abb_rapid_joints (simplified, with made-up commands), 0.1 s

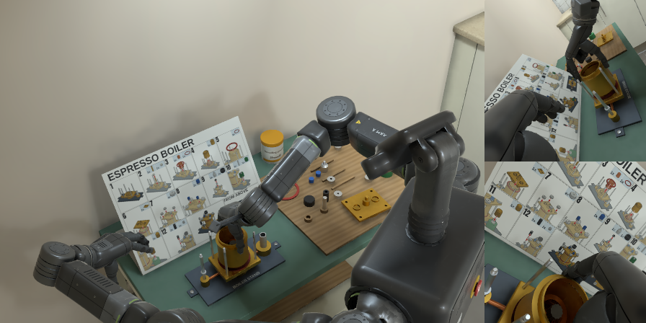R joints 90 21 -103 104 49 -90 115, 492 -53 130, 3 4 -100, 90 -44 1, 75, tips 15 4 125, 23 97 127, 6 92 126, -10 43 56, -22 41 51. L joints 78 22 -45 31 103 -98 -87, 597 194 208, -4 -28 -96, 10 95 -28, 96, tips 15 12 123, 21 -106 124, 4 -106 125, -13 -107 122, -28 -104 102. Torso joints 291. Base. Camera -147 727 1281, 45 -60 -66, -83 -56 -6
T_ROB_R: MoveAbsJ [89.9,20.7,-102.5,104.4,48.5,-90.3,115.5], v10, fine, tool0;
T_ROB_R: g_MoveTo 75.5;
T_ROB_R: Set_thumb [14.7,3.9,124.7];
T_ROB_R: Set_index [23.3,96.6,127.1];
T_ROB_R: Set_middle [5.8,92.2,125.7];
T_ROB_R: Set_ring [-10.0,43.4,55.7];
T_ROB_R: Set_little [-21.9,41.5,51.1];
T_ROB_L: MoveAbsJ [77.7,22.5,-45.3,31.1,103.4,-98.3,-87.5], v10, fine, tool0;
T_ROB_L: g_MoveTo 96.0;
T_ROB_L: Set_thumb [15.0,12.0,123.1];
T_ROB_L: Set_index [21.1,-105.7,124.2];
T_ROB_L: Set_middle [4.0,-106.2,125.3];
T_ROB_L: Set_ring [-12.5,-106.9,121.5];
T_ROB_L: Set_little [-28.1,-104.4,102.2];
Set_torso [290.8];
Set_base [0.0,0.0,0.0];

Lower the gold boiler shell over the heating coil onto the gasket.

T_ROB_R: MoveAbsJ [89.8,20.7,-102.5,104.4,48.5,-90.4,115.4], v20, fine, tool0;
T_ROB_R: g_MoveTo 61.0;
T_ROB_R: Set_thumb [16.3,32.9,122.6];
T_ROB_R: Set_index [22.5,88.7,128.9];
T_ROB_R: Set_middle [6.3,76.1,123.4];
T_ROB_R: Set_ring [-10.1,43.7,55.5];
T_ROB_R: Set_little [-21.2,40.7,51.9];
T_ROB_L: MoveAbsJ [77.7,22.5,-45.3,31.2,103.4,-98.3,-87.5], v10, fine, tool0;
Set_base [-0.1,-0.1,0.0];
